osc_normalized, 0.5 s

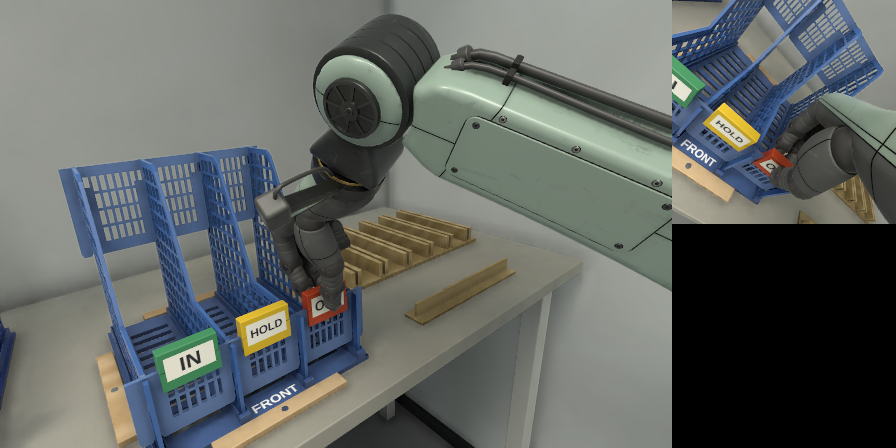R 480 143 109, 4 -21 -98, 100 5 3, 6, tips 19 43 149, 31 68 150, 7 69 149, -13 52 67. Camera 134 346 325, 80 -52 -31, -56 -83 -5

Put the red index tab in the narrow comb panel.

[0.002, 0.001, 0.006, 0.000, 0.000, 0.000, 0.84, -0.020, -0.143, 0.049, 0.017, 0.074, 0.023, 0.003, 0.068, 0.030, 0.000, 0.000, 0.000]
